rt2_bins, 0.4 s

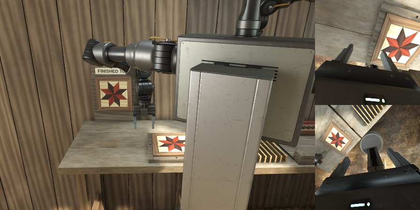R 317 12 453, 0 0 -100, 0 -100 0, 110. L 251 460 133, 1 0 -100, 52 -86 0, 81. Base. Camera -673 -91 654, 83 43 -35, 46 -89 2

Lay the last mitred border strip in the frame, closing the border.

0 128 128 128 128 128 128 0 108 165 141 128 128 128 0 128 128 128
